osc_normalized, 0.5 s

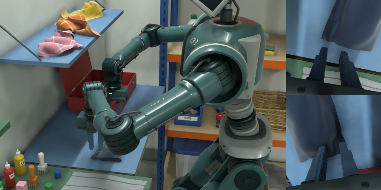R 430 -82 58, 0 0 -100, 100 1 0, 22. L 432 154 61, 0 1 -100, -100 0 0, 22. Base. Camera 58 1268 799, 17 -89 -42, -98 -19 0

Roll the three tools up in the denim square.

[0.061, -0.066, -0.183, 0.003, -0.011, 0.001, 0.67, 0.064, -0.093, -0.197, 0.000, 0.000, 0.000, 0.68, 0.000, 0.000, 0.000]
